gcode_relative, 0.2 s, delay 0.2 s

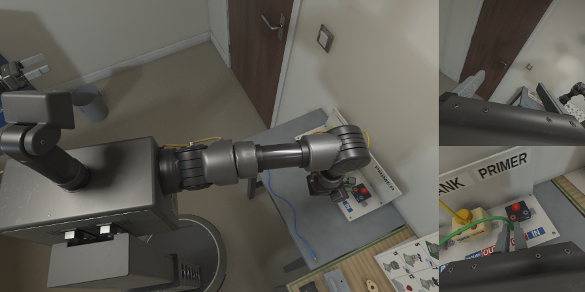R 79 -809 84, 5 -75 -66, -100 -9 2, 11. L 535 207 518, 46 -88 -8, -83 -46 31, 110. Base. Camera -223 -325 1186, 46 -1 -89, -14 -99 -7

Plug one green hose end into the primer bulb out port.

T1 G91 G1 X0.0 Y0.0 Z0.0 A0.0 B0.0 C0.0 S0.5
